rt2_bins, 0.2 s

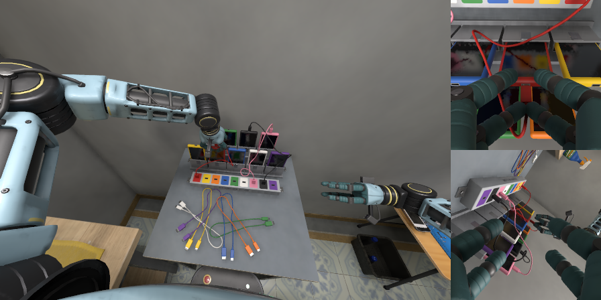R 410 -310 148, 9 97 -21, -58 22 78, 42, tips 19 -29 131, 19 29 132, -19 29 131, -19 -29 131. L 533 101 188, 35 0 -94, -1 100 0, 14, tips 19 15 131, 19 -15 131, -19 -7 128, -19 7 128. Base. Camera 129 8 620, 66 9 -74, 13 -99 0

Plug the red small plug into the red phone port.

0 128 128 128 128 128 128 158 128 128 128 128 128 128 128 128 128 128 128 128 128 128 125 128 128 128 222 128 128 128 128 128 128 128 128 128 128 128 128 128 128 128
